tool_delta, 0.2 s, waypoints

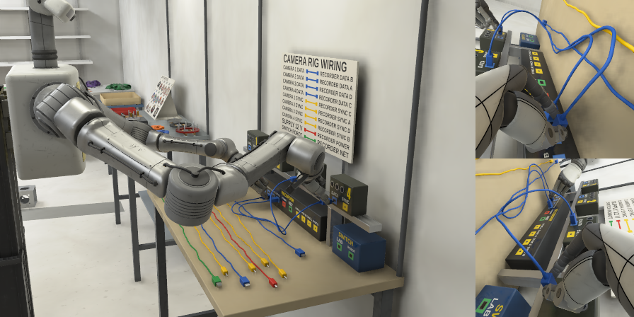R 243 479 1308, 60 77 23, -34 -2 94, 3, tips 16 37 133, 17 64 135, 7 49 68, -11 46 60. L 95 609 1702, 62 77 16, -33 7 94, 4, tips 16 -37 134, 17 -65 135, 7 -49 67, -11 -47 60. Base. Camera 652, 0 27 96, 100 0 0

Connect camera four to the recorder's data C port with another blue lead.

R496500504498500501497t505535484i507466482m500500500r500500500 L494501503499499499496t502484495i503516495m500500500r500500500
